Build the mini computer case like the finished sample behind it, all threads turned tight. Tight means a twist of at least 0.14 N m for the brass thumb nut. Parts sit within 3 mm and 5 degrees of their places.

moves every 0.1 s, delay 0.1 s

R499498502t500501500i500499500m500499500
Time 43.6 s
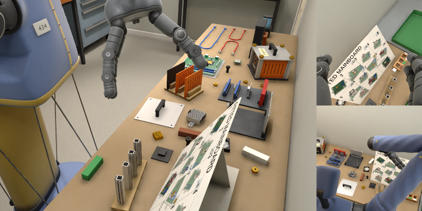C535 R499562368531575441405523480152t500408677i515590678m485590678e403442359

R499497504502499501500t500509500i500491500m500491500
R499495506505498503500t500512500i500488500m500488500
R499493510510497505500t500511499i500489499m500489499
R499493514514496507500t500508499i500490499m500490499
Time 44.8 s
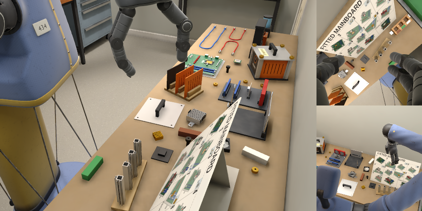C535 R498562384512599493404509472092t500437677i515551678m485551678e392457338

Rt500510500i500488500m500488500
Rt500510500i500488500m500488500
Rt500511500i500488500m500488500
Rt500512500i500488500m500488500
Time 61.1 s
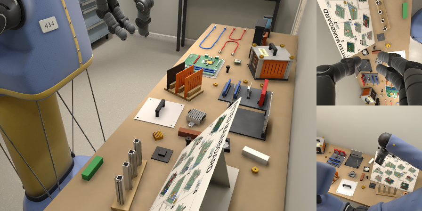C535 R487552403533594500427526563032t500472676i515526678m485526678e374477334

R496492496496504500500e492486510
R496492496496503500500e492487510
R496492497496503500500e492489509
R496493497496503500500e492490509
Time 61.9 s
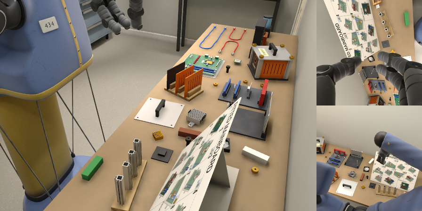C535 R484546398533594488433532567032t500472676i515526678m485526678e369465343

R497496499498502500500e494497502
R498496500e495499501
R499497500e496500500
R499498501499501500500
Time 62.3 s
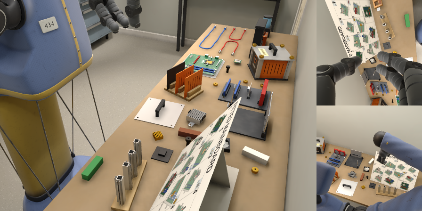C535 R483545397533593485435534568032t500472676i515526678m485526678e367462346

hold
R499498502
hold
hold
R500510502501500501500t500502500i500498500m500498500
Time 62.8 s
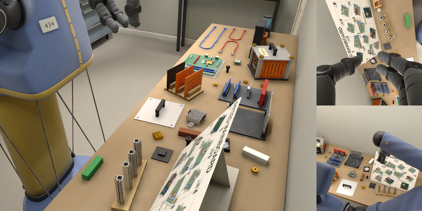C535 R483545397533593484435534568032t500472676i515526678m485526678e367461347

R500522502502501503500t500503499
R501534503503502504500t500511497i500492498m500492498e515512489
R502541504503503504500t500502500i500498500m500498500e518512489
R502548505504504505500t500509498i500492498m500492498e524514488
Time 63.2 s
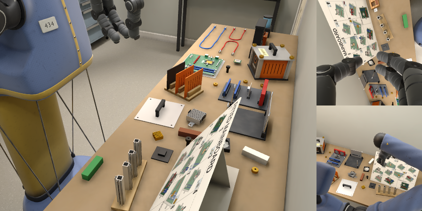C535 R484553397529595486435530570025t500476675i515523678m485523678e371464344

R502551505504505506500t500497502i500502501m500502501e527516487
R503553506505505506500t500504499i500496499m500496499e530518488
R503554506505506506500t500496501i500503501m500503501e531520488
R503552505504506506500t500497501e532520488
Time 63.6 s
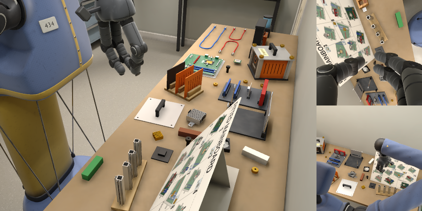C535 R485576399520598490438520576018t500480676i515520677m485520677e384469341

R502553505504506506500e533522489
R503552506504505506500e533523489
R503551505504505506500e533524490
R502545505503505505500e529523491
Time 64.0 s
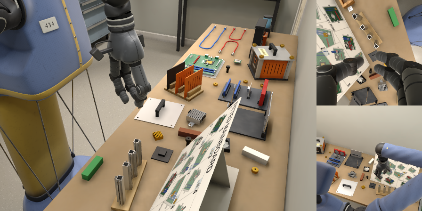C535 R486599400510599495443510582022t500477676i515522678m485522678e400476338

R501540504503504504500e525524492
R500534503503502504500e520530488
R501528502502502503500e516535484
R500520502501501502500e511532486
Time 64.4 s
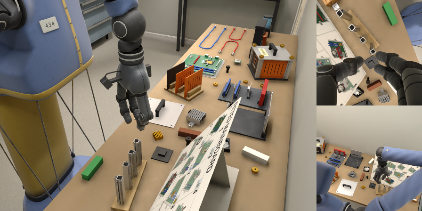C535 R486617402502600499448502585022t500477676i515522678m485522678e412486335

R499514502e506525489
R499507502e502519490
R499503502e500516492
Re499510494
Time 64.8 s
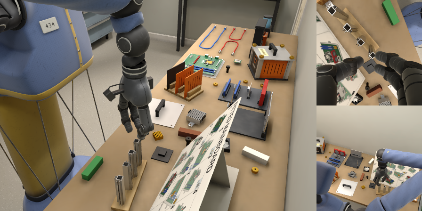C535 R487624402500600500448500586023t500477676i515522678m485522678e416496331

R500500501
hold
hold
R499507502
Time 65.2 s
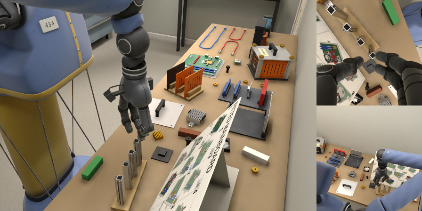C535 R487625402500600500448500586023t500477676i515522678m485522678e417498330

R498515503499500500500
R498521503
R499523503
R499521502e508512499
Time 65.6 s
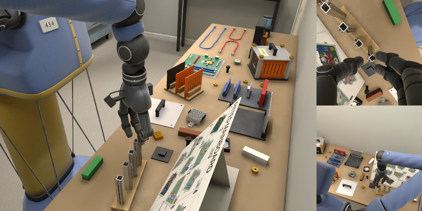C535 R486631402500600499448501586023t500477676i515522678m485522678e420501329

R499516502e505508499
R499508502e502507498
R499502501e499506498
Re498504498
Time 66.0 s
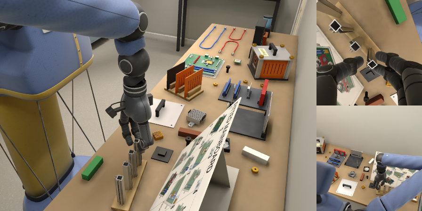C535 R486638403500600499448501586023t500477676i515522678m485522678e423504329

Rt500504500i500497500m500497500
Rt500505500i500496500m500496500
Ri500496500m500496500
Rt500505500i500496500m500496500
